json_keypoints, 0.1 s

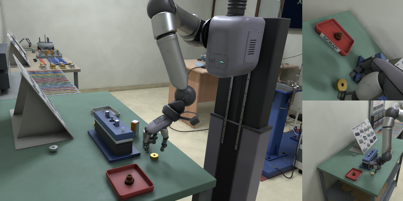R 415 13 38, 0 0 -100, 94 -35 0, 24, tips 13 14 104, 13 64 105, 5 37 62, -8 34 56. Base. Camera 886 547 436, -61 -73 -31, -78 63 5
{"arm": {"points": [414.4, 13.6, 158.1, 394.0, 21.0, 38.1, 435.0, 5.6, 38.2], "thumb": [12.7, 14.1, 104.4], "index": [13.1, 64.3, 105.0], "middle": [5.2, 36.7, 62.4], "ring": [-8.3, 33.6, 55.7]}, "base": [0.0, 0.0, 0.000]}

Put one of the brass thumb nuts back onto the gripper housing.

{"arm": {"points": [414.1, 12.7, 140.8, 393.7, 20.0, 20.7, 434.5, 4.7, 20.8], "thumb": [12.8, 13.9, 104.4], "index": [13.2, 64.3, 105.0], "middle": [5.4, 36.7, 62.7], "ring": [-8.6, 33.6, 55.9]}}
